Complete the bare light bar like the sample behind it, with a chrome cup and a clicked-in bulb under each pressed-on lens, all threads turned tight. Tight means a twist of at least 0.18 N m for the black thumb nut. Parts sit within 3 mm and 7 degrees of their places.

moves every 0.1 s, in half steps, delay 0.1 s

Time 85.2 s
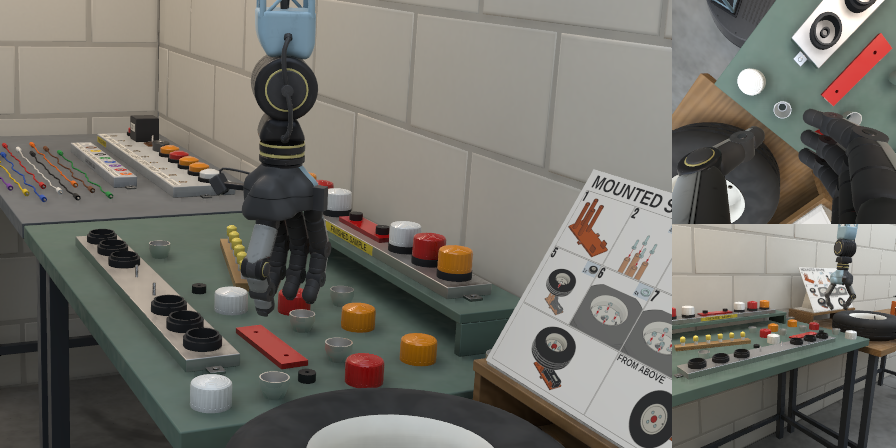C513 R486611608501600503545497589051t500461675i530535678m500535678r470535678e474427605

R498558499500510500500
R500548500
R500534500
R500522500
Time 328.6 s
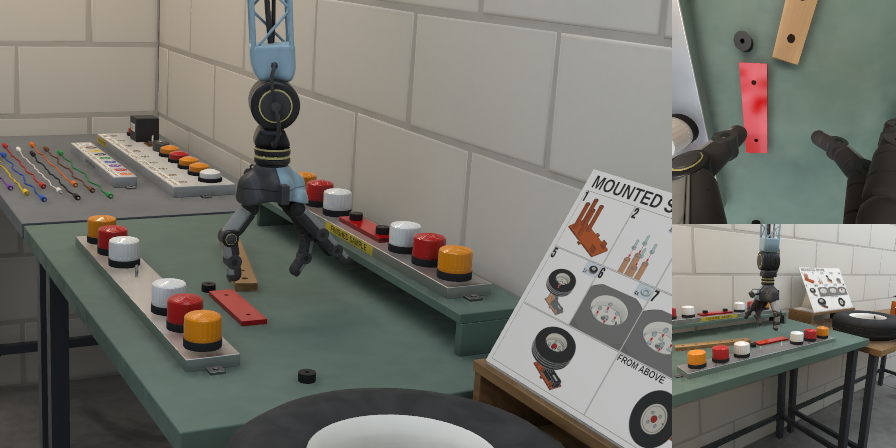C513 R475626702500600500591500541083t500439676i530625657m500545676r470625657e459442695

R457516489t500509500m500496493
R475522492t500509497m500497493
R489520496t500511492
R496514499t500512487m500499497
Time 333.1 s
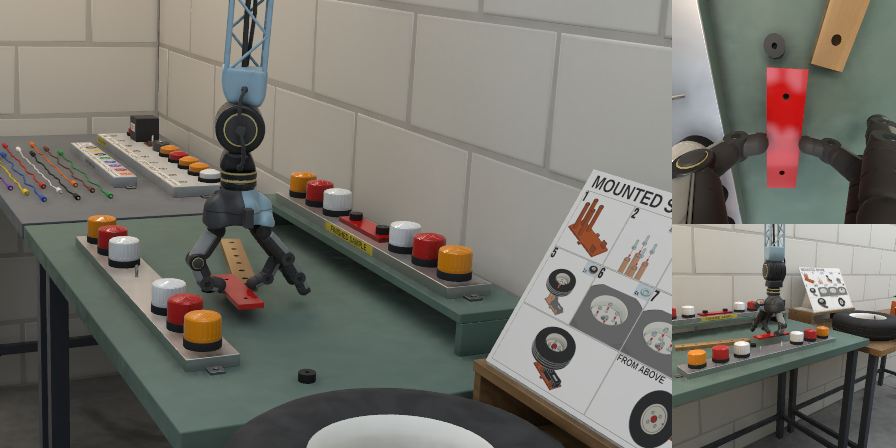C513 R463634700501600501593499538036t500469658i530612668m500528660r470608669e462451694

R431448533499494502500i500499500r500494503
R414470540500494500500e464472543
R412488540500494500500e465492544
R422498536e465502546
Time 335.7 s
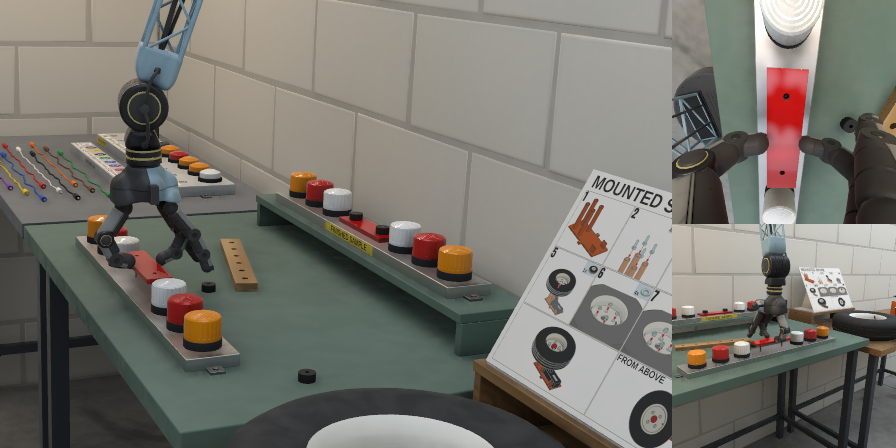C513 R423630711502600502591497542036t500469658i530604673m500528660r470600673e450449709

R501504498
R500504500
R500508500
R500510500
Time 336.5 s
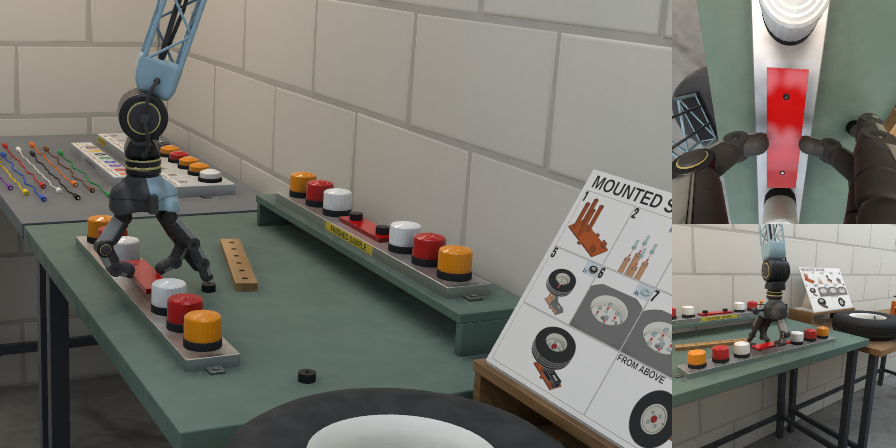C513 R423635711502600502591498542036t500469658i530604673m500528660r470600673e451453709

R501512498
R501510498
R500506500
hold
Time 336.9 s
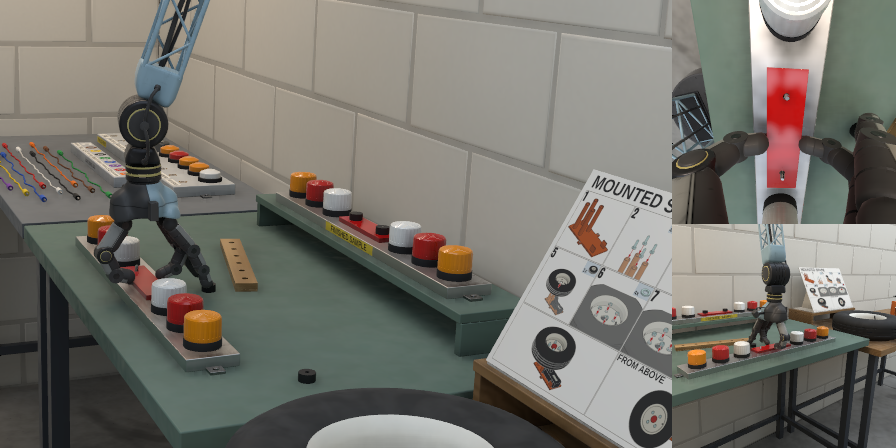C513 R423637711502600502591498542036t500469658i530604673m500528660r470600673e451456709

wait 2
Rt500502499i500504498m500498499
R500500500500502500500t500501500i500501500m500499500
Rt500499500m500501500
R500500500500502500500
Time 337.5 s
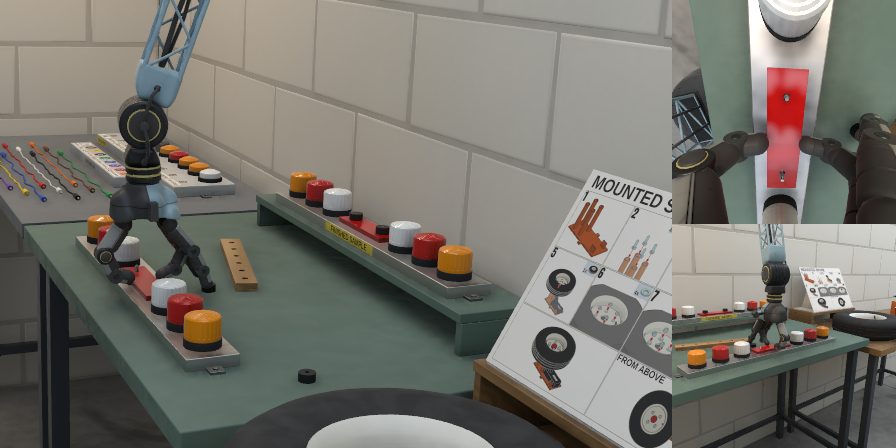C513 R423637711502600502591497542036t500469658i530606672m500528660r470600673e451456709

R500500500500504500500t500498500m500502500
Rt500496500i500509494m500504500r500510494e506500494
R500500500500502500500t500493503i500508495m500507503r500517490
R501498498500502500500i500514490r500519488
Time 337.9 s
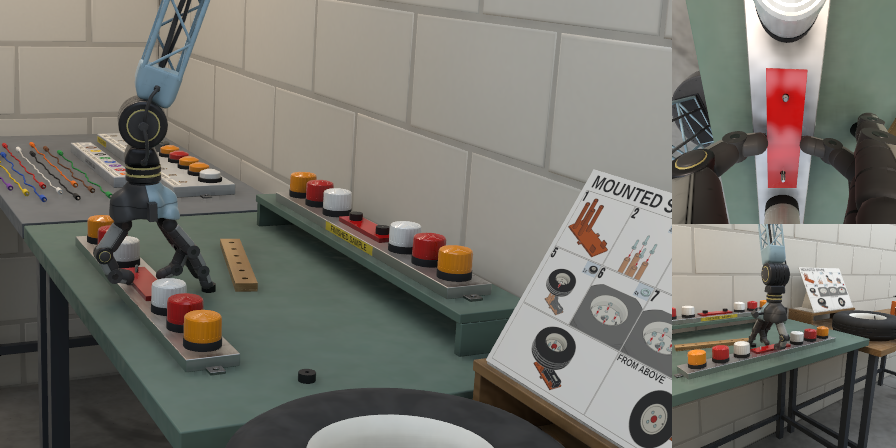C513 R423637711502600502592498540039t500468658i530605672m500530660r470602673e452457708

R501490498500502500500i500508494r500513490
R500480500500502500500i500507495r500508493
R500472500500506500500i500506495m500501500r500505495
R502466501500512500500t500499500i500506494r500504497
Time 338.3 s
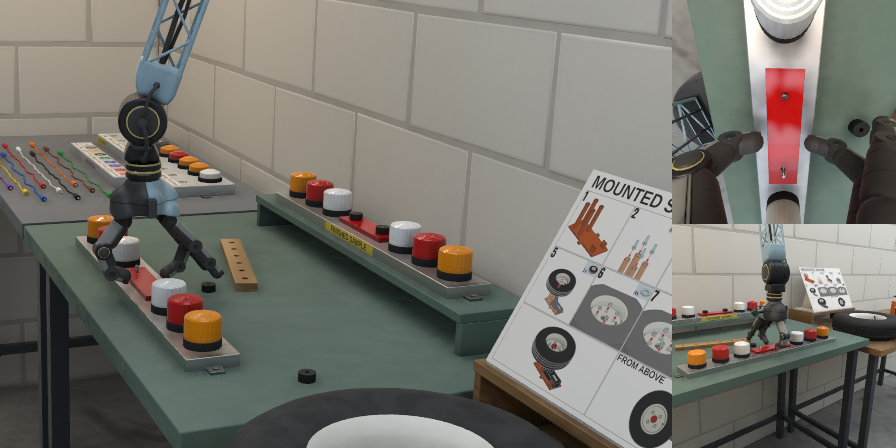C513 R423635711502600502592497539050t500462661i530617664m500536663r470620661e452454708

R511468505499520502500i500505496
R520474510499528502500i500505496r500501499
R525482514499534502500i500503497
R531486516500536500500i500504496
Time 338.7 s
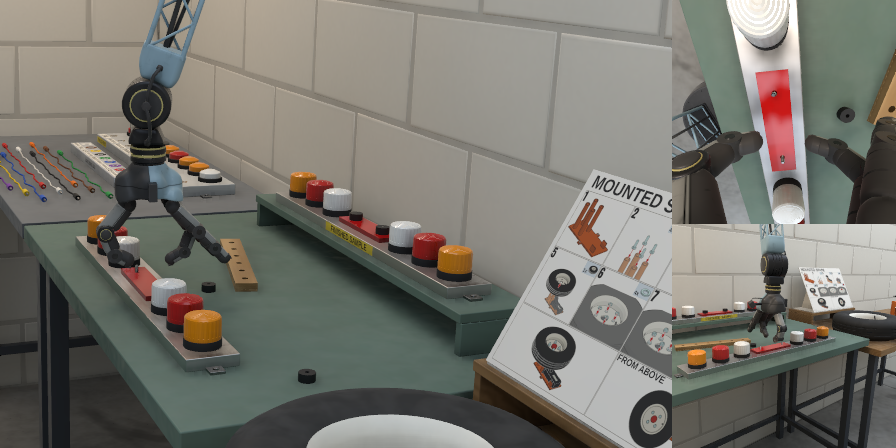C513 R426628712502600501598498521052t500461661i530621660m500536663r470624658e453446706

R534490517500536500500i500503497
R536494518500536500500
R536496518499536502500
R536498518500536500500
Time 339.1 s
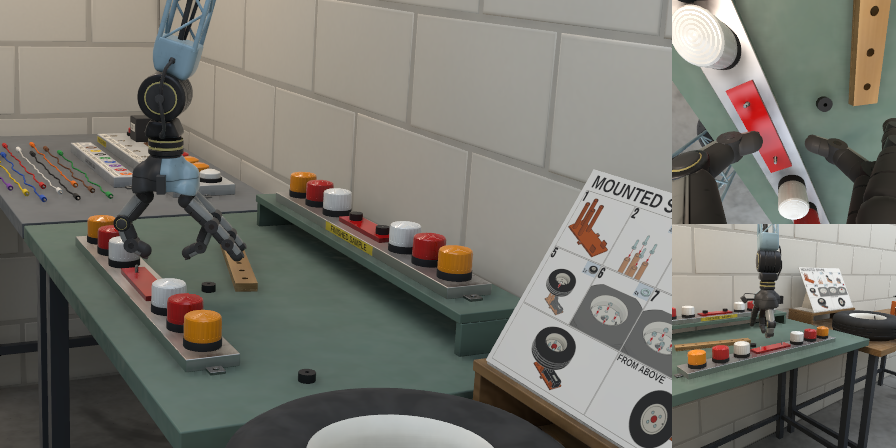C513 R433626716501600501600499493052t500461661i530624657m500536663r470624657e452443705

R536498518500536500500
R536498520500536500500
R532500518500534500500
R531502516500530500500
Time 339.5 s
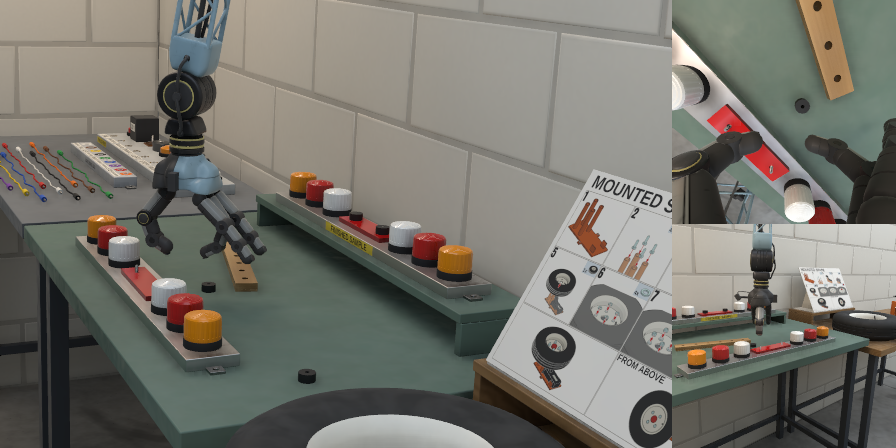C513 R441626720501600500594499466052t500461661i530624657m500536663r470624657e450442708

R531502514500524500500
R533504515500516500500
R531512516
R523520513
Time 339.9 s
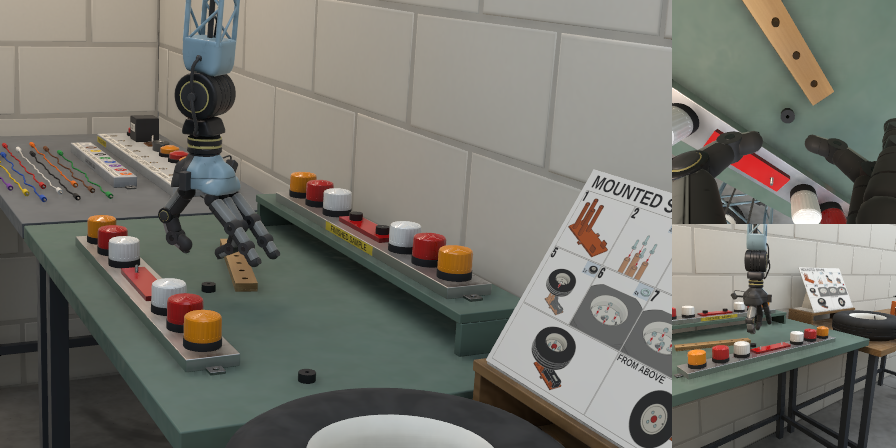C513 R447627723500600500588500452052t500461661i530624657m500536663r470624657e445442713

R513520506
R504514501
R501508498
hold
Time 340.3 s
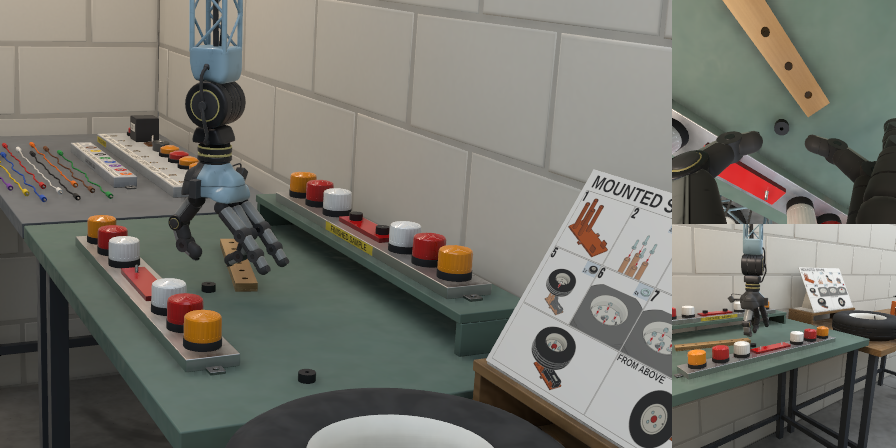C513 R451631725500600500588500452052t500461661i530624657m500536663r470624657e442446717

hold
hold
hold
R499506497t500504497m500497497
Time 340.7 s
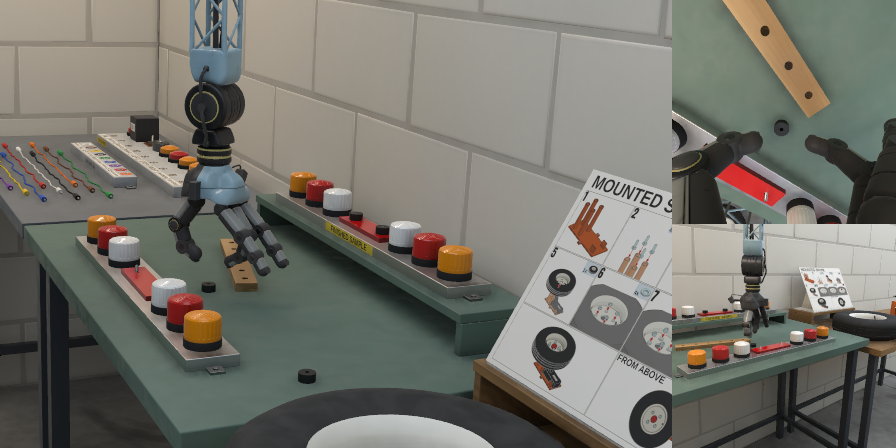C513 R451631725501600500588500452052t500461661i530624657m500536663r470624657e442447717

R495514496t500505497m500495497
R494524494499502502500
R494532494m500496499
R493536496m500496500
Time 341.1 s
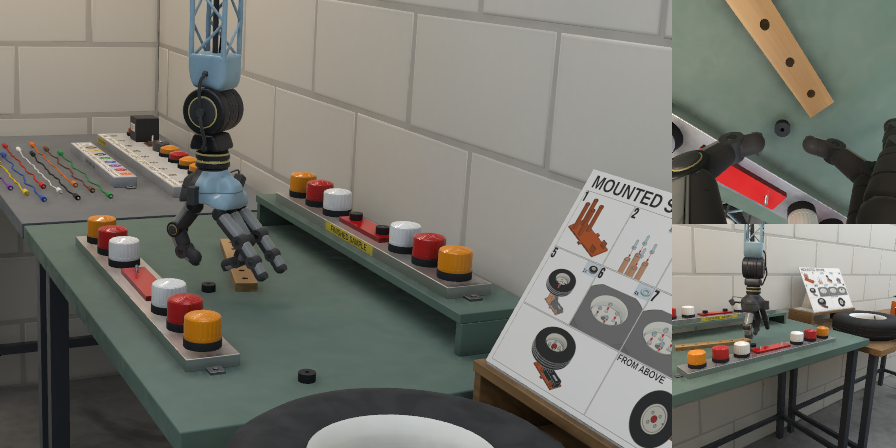C513 R450635724500600500587500451043t500466658i530624657m500532660r470624657e444452716

R496532499t500501500m500497500
R501528498t500503500
R502522501
R500514500t500502500
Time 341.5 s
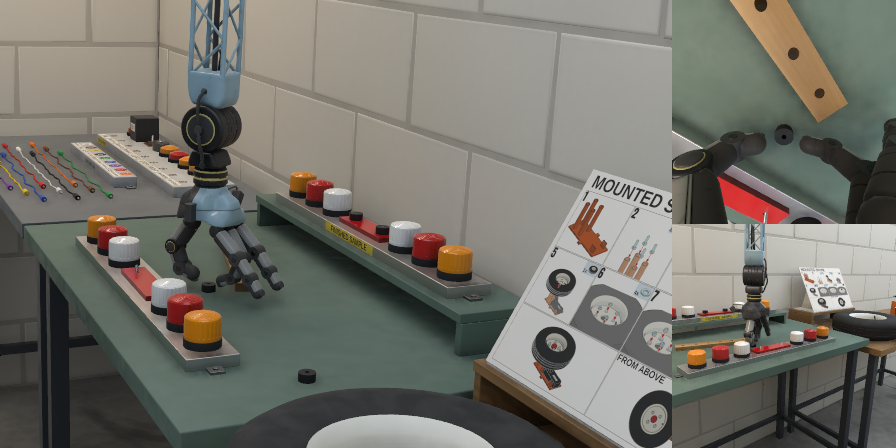C513 R449642723500600500587500451038t500467658i530624657m500529660r470624657e446458715

R501508498
R500504500
hold
hold
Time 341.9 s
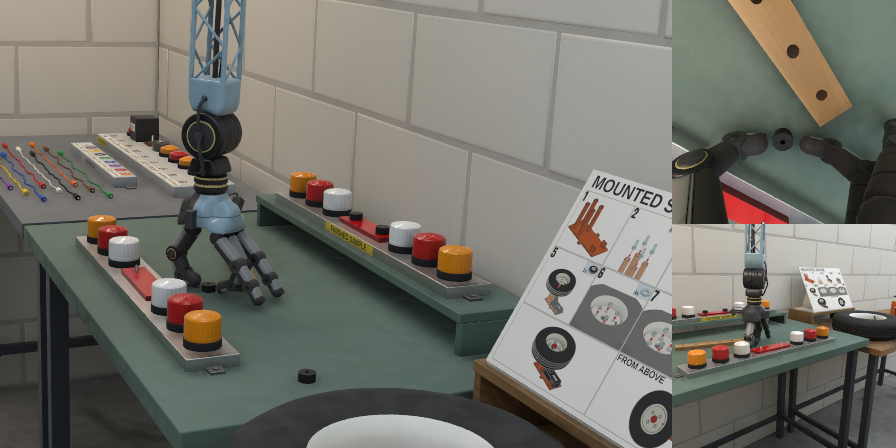C513 R449643723500600500587500451037t500468658i530624657m500529660r470624657e446459715

hold
Rt500501500m500498500
R500500500500502500500t500505500m500495500
R500500500500504500500t500508500m500495500
Rt500510500m500495500
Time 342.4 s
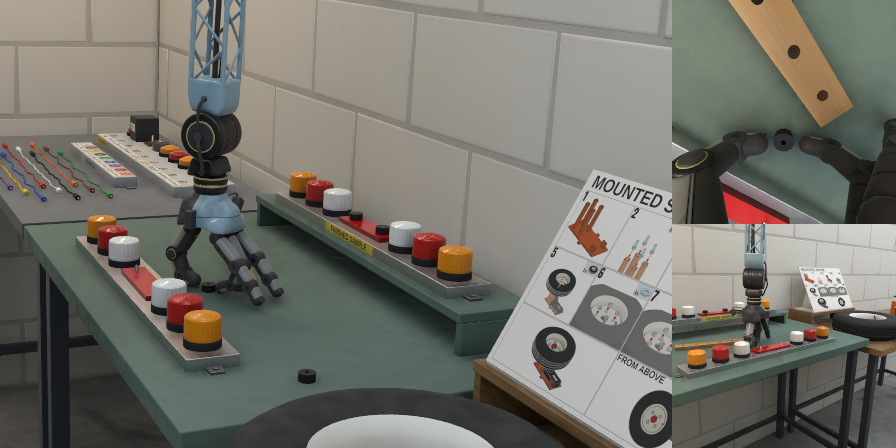C513 R449643723500600500587500450035t500469658i530624657m500527660r470624657e446459714

R501500498500502500500t500503500m500495500
R500500500500502500500t500502500m500495500
R500498500500502500500t500497499m500499499
R500498500500504500500t500499499i500497503m500497498r500497503
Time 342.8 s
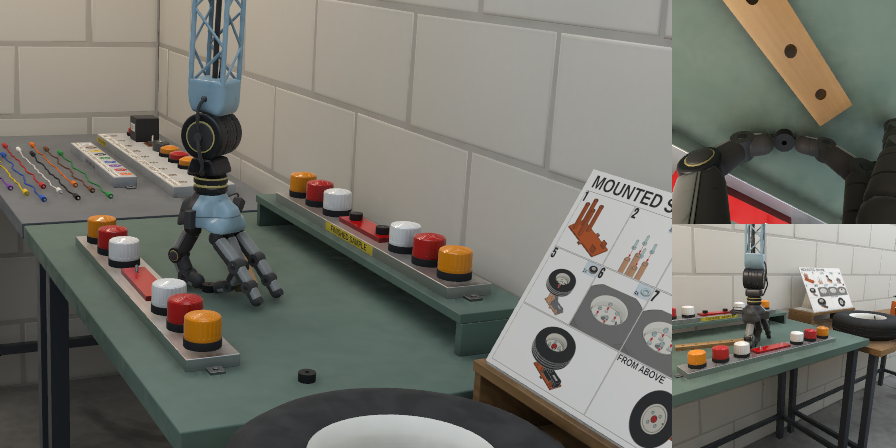C513 R449643723500600500586500448023t500476658i530624657m500522661r470624657e446459714

Rt500501498i500493506m500496497r500494505
R500500500500502500500r500493506
R500492500t500504499i500492506m500496499r500492506
R500484500500498500500i500492506r500492506
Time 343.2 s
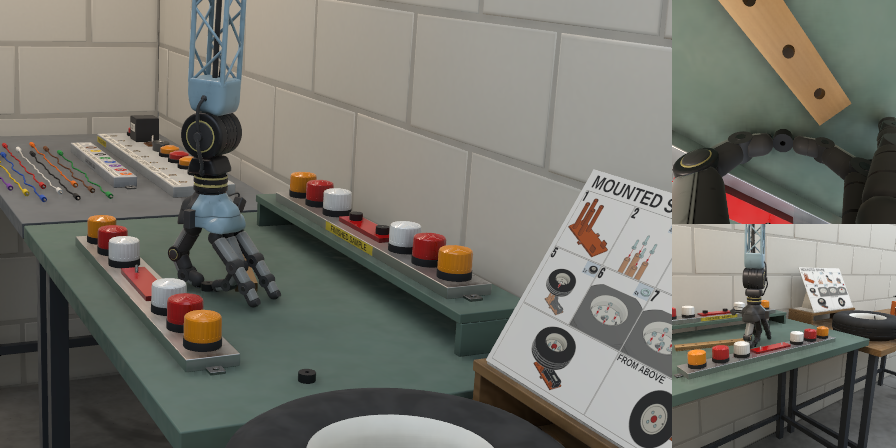C513 R449643723500600500585500447022t500475657i530619662m500520659r470620661e446459714

R500478500500490500500i500492506r500492506
R498478499500480500500i500492505m500495499r500492505
R498474499500472500500t500503499i500492505r500492505
R498470499500468500500i500492505r500492505
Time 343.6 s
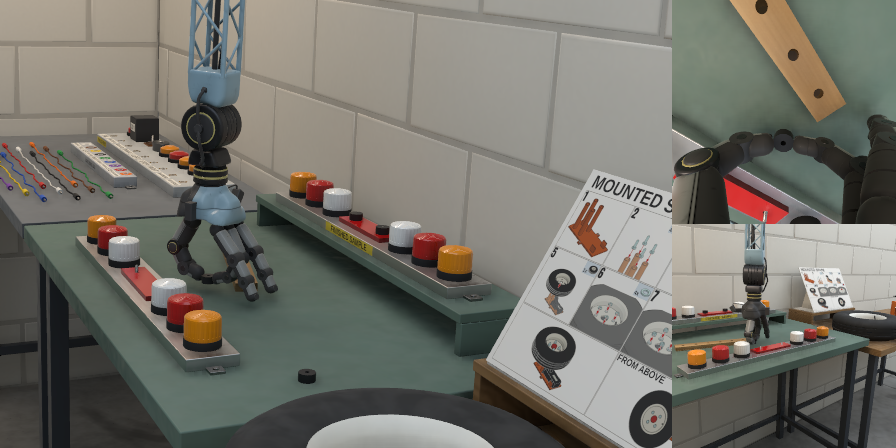C513 R449639723500600500589500453021t500476657i530610668m500520659r470611668e446455714

R494466498500464500500t500504499i500492505r500492505
R492466500500462500500i500492504r500492505
R490466499499462502500m500494498r500492504
R485468500497462501500
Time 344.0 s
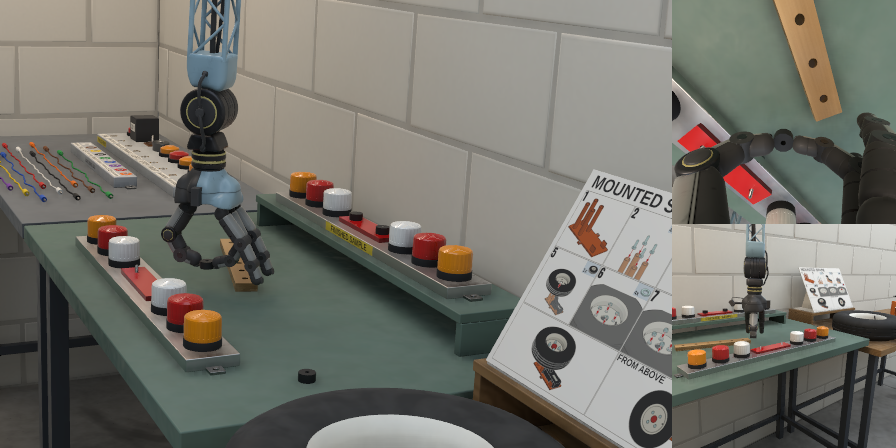C513 R448632723500600500598500479021t500476658i530601674m500520660r470601673e445448714

R482470498498462499500i500496502
R477472499500462500500
R475476499499464502500
R473482498500464500500
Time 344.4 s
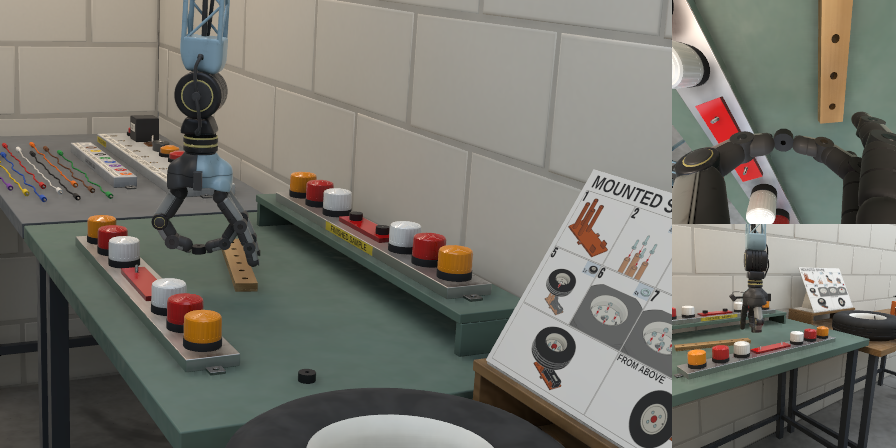C513 R444625723500600500600500508021t500476658i530596676m500520660r470596676e442441715

R466486500500462500500
R465490499499462502500
R465494497499462502500
R467498498500462500500
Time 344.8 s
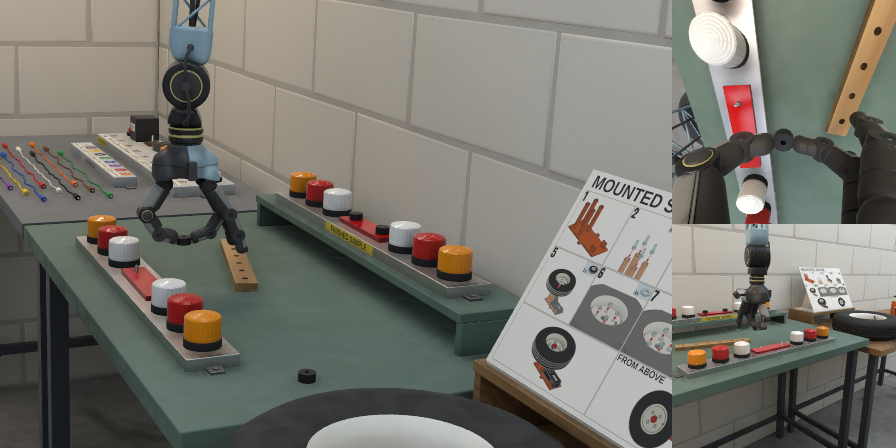C513 R437622723500600500593500536021t500476658i530595677m500520660r470596676e440438717

R465500498500464500500e488500511
R463500497500464500500e488502511
R465500498500464500500e488502511
R467502498497466501500e485502514
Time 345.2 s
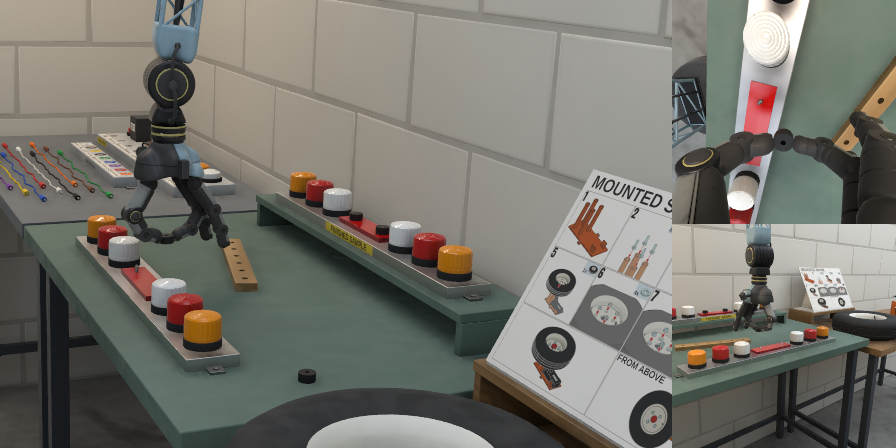C513 R430622723500600500579500561021t500476658i530595677m500520660r470596676e438437719

R466502500500474500500e483504516
R466506500500482500500e485508514
R469514499500490500500e490516513
R478524497e497526510
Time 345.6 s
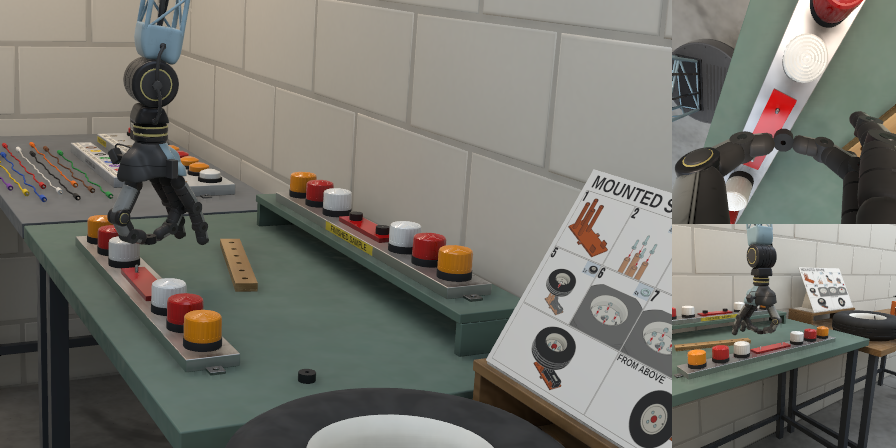C513 R422623722500600500565500576021t500476658i530595677m500520660r470596676e434439722

R488524498e500526506
R496518499e504518501
R500508500e502510501
Re503502499
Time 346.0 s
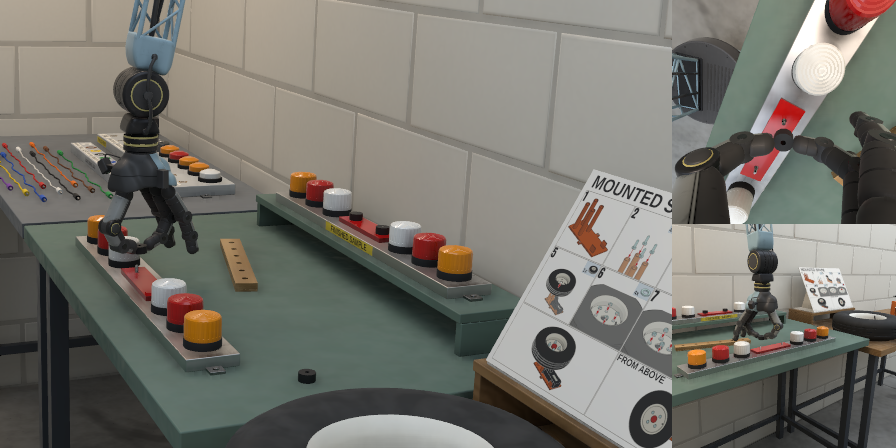C513 R419627722500600499564500577021t500476658i530595677m500520660r470596676e434443724

hold
hold
hold
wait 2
R497504501499500502500
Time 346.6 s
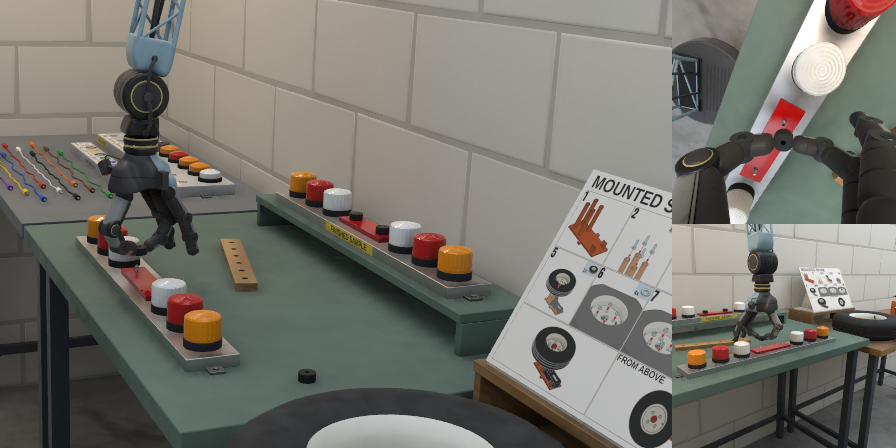C513 R419627722500600500564500577021t500476658i530595677m500520660r470596676e434444723

R497510503497500503500
R494514505497500503500
R494514505497500503500
R495516503
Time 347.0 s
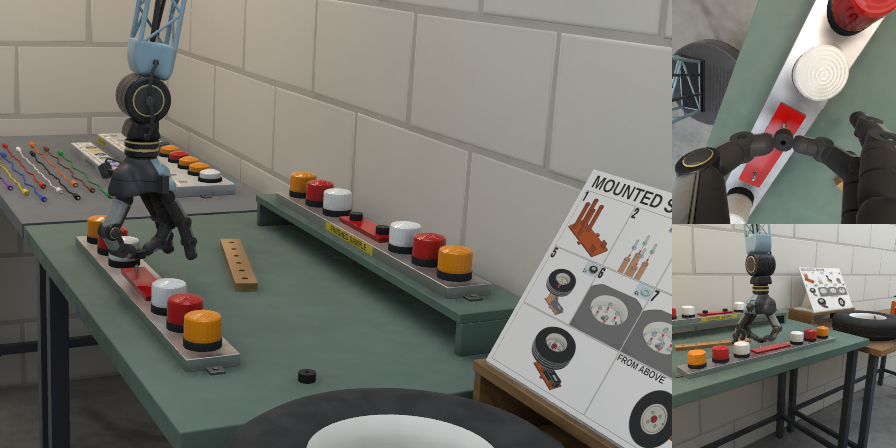C513 R418630723498600498564503577021t500476658i530595677m500520660r470596676e433445725

R497518501499500502500
R500518500
R500516500
R500512500
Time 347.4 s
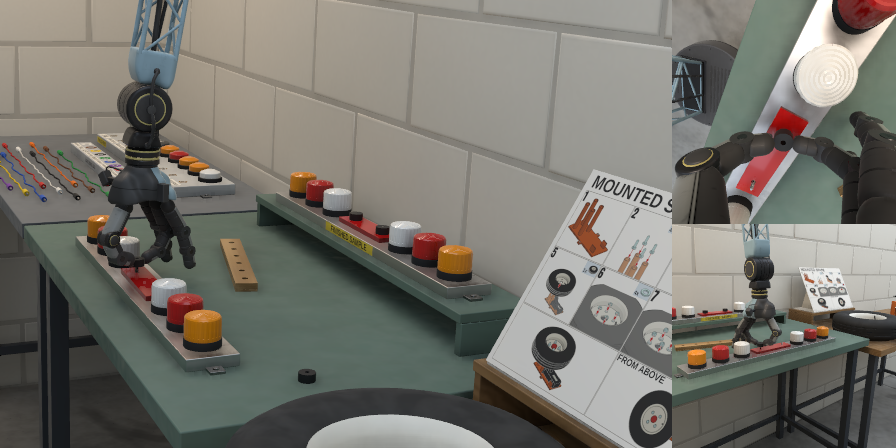C513 R418634723497600497564504577021t500476658i530595677m500520660r470596676e432449726

R500508500
R500504500
hold
R501500498500508500500
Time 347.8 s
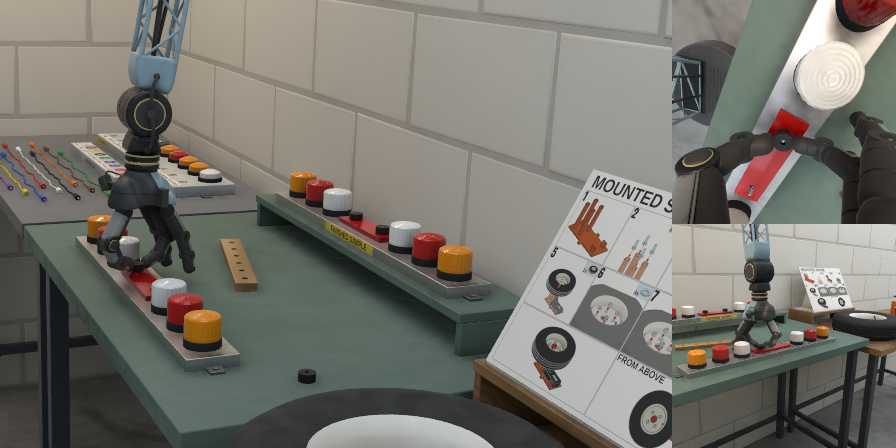C513 R417635723497600497564504577021t500476658i530595677m500520660r470596676e432451726

R501500498500518500500
R501500498500524500500
R501500498500524500500
R500500500500528500500
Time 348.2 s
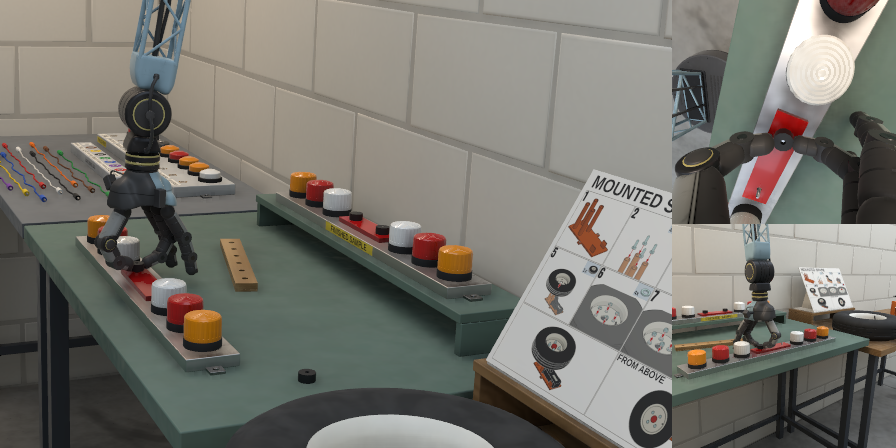C513 R417635723496600498575504566021t500476658i530595677m500520660r470596676e434451724

R500500500500532500500
R501500498500534500500
R501500498500532500500
R500500500500520500500
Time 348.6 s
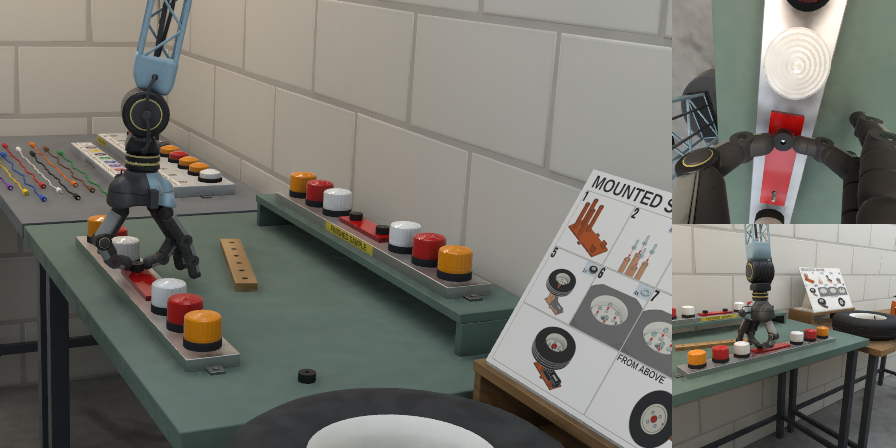C513 R417635723496600498588504548021t500476658i530595677m500520660r470596676e437452722

hold
hold
Rt500503499m500496498r500499500
R500500500500502500500t500501500m500498500
Rt500499500m500501500r500501500
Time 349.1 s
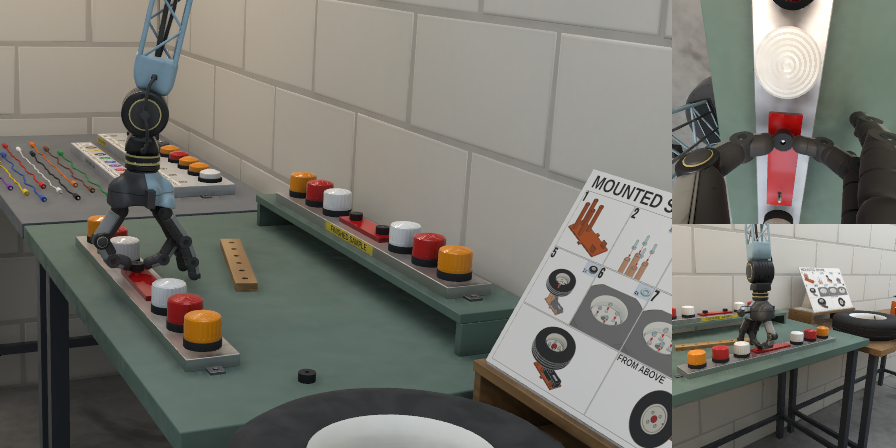C513 R417635723496600498590504543021t500476658i530595677m500520660r470595676e438452721

R500500500500502500500r500501500
R500500500500504500500t500499500m500501500
Rt500499500m500501500
R500500500500502500500t500497500m500502500
